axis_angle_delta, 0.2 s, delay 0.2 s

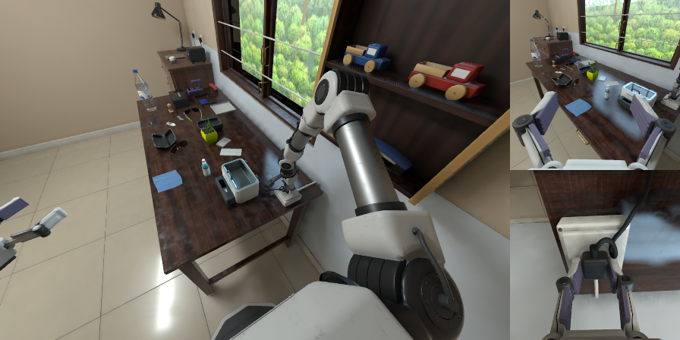R 510 -433 70, 2 -20 -98, 100 0 2, 35. L 533 277 408, 75 -65 -7, -66 -75 -2, 96. Camera 121 -35 743, 61 -33 -72, -47 -88 0

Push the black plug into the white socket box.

right position: 0.3 -0.1 -0.4; rotation: 0.71 0.54 -0.46 0.5; gripper: 0.0
left position: 0.3 -0.1 -0.1; rotation: 0.72 0.64 0.27 0.2
